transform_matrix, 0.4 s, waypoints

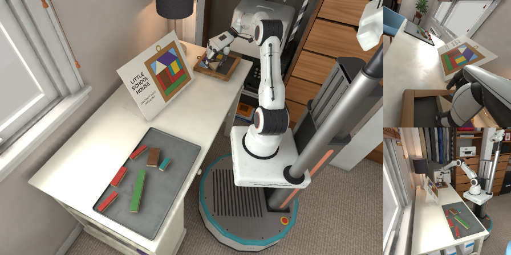R 263 -551 831, 18 11 -98, 85 49 21, 48, tips 21 18 177, 21 115 178, 8 61 105, -14 57 94, -31 56 84. Base. Camera 388 651 1760, 0 -61 -79, -100 -3 3
matrix: -0.497 0.849 0.179 0.263 0.868 0.485 0.106 -0.551 0.003 0.208 -0.978 0.831; gripper: 0.048; thumb: 0.021 0.018 0.177; index: 0.021 0.115 0.178; middle: 0.008 0.061 0.105; ring: -0.014 0.057 0.094; little: -0.031 0.056 0.084
base: 0.000 0.000 0.000

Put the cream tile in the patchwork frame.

matrix: -0.499 0.849 0.175 0.283 0.866 0.487 0.110 -0.550 0.009 0.207 -0.978 0.831; gripper: 0.049; thumb: 0.021 0.019 0.177; middle: 0.008 0.062 0.104; ring: -0.014 0.057 0.093; little: -0.030 0.056 0.084
